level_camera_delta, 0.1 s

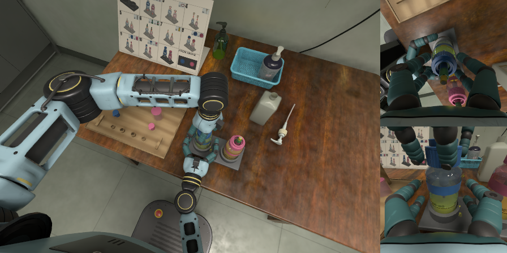R 48 637 234, 26 11 96, 97 0 -26, 81, tips 19 -49 131, 19 48 132, -19 49 131, -19 -48 132. L 51 566 240, -1 100 0, 65 0 76, 46, tips 20 31 131, 19 -31 131, -19 -30 131, -19 31 131. Base. Camera 711, 1 91 41, 100 -1 0

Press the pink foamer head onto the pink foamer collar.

R500500500500500500502t500500500i500502500m500501500r500498500 Lt499501500i500499500m500499501r500502500 B500500500
